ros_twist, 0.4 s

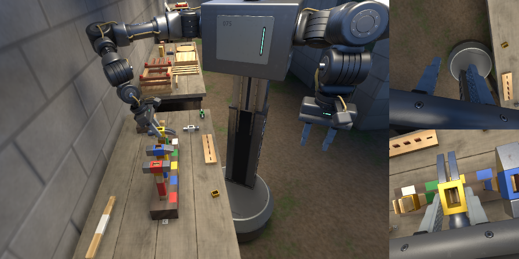R 417 -252 284, -22 36 -91, 86 51 0, 32. L 450 310 438, 0 0 -100, 1 -100 0, 40. Base. Camera 972 240 818, -70 -40 -59, -46 89 -5

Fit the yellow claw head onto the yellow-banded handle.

right_twist: {linear: {x: -0.001, y: -0.002, z: -0.048}, angular: {x: 0.00, y: 0.00, z: 0.00}}
right_gripper: {position: 0.000}
left_twist: {linear: {x: 0.000, y: 0.000, z: 0.000}, angular: {x: 0.00, y: 0.00, z: 0.00}}
left_gripper: {position: 0.040}
cmd_vel: {linear: {x: 0.000, y: 0.000}, angular: {z: 0.000}}
